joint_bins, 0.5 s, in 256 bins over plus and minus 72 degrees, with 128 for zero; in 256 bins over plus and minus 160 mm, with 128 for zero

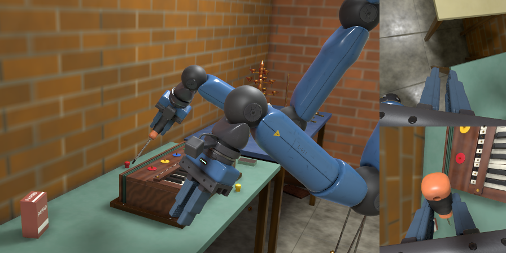R joints 1 21 98 -24 -90 -81, 641 -311 311, 45 -41 -79, -83 14 -55, 31. L joints 10 15 114 0 -101 -150, 576 305 322, 46 8 -88, 58 -78 23, 15. Torso joints 785. Base. Camera 598 987 677, -4 -96 -27, -100 3 4

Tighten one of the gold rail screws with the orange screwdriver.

122 127 124 110 132 101 0 128 128 128 128 128 128 39 128 128 128 128
